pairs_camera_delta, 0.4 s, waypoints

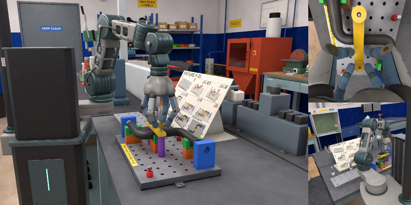R 18 64 882, 1 98 22, 90 9 -44, 39, tips 0 -29 157, 29 0 157, 0 29 157, -30 0 158. Base. Camera 401, -1 -98 -22

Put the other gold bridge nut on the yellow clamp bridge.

position x=-2 y=+2 z=+0 rotation rx=-1.7 ry=+0.4 rz=-0.4 grip=-14 thumb thumb_x=+0 thumb_y=+0 thumb_z=+0 index index_x=+0 index_y=+0 index_z=+0 middle middle_x=+0 middle_y=-11 middle_z=-4 ring ring_x=+9 ring_y=+0 ring_z=-4 | base forward=+0 left=+0 turn_left=+0.0
